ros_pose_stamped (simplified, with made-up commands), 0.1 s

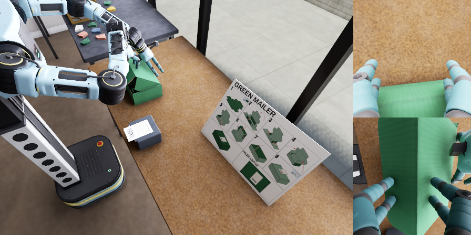R 454 -18 951, 9 14 -99, 100 -2 9, 60, tips 18 -38 131, 19 38 131, -19 38 131, -19 -38 131. L 618 31 854, 41 -18 -89, -10 -98 15, 112, tips 18 66 131, 19 -66 131, -19 -66 131, -19 66 131. Base. Camera 271 -879 1629, 28 54 -79, 88 -47 -1
right_pose: {position: {x: 0.4540, y: -0.0179, z: 0.9508}, orientation: {x: -0.711, y: -0.698, z: -0.081, w: 0.017}}
right_gripper: {position: 0.0600}
right_thumb: {thumb_x: 0.0184, thumb_y: -0.0380, thumb_z: 0.1313}
right_index: {index_x: 0.0186, index_y: 0.0383, index_z: 0.1309}
right_middle: {middle_x: -0.0186, middle_y: 0.0380, middle_z: 0.1310}
right_ring: {ring_x: -0.0186, ring_y: -0.0383, ring_z: 0.1315}
left_pose: {position: {x: 0.6176, y: 0.0305, z: 0.8541}, orientation: {x: 0.973, y: -0.033, z: 0.212, w: 0.087}}
left_gripper: {position: 0.1117}
left_thumb: {thumb_x: 0.0184, thumb_y: 0.0656, thumb_z: 0.1313}
left_index: {index_x: 0.0186, index_y: -0.0658, index_z: 0.1312}
left_middle: {middle_x: -0.0186, middle_y: -0.0662, middle_z: 0.1310}
left_ring: {ring_x: -0.0186, ring_y: 0.0662, ring_z: 0.1314}
base: {forward: 0.0000, left: 0.0000, turn_left: 0.000}

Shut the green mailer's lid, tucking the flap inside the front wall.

right_pose: {position: {x: 0.4614, y: -0.0185, z: 0.9355}, orientation: {x: -0.702, y: -0.701, z: -0.125, w: -0.023}}
right_gripper: {position: 0.0606}
right_thumb: {thumb_x: 0.0184, thumb_y: -0.0373, thumb_z: 0.1309}
right_index: {index_x: 0.0186, index_y: 0.0385, index_z: 0.1310}
right_middle: {middle_x: -0.0186, middle_y: 0.0382, middle_z: 0.1313}
right_ring: {ring_x: -0.0186, ring_y: -0.0371, ring_z: 0.1305}
left_pose: {position: {x: 0.6175, y: 0.0300, z: 0.8544}, orientation: {x: 0.972, y: -0.032, z: 0.215, w: 0.088}}
left_index: {index_x: 0.0186, index_y: -0.0663, index_z: 0.1315}
base: {forward: -0.0001, left: 0.0000, turn_left: 0.000}
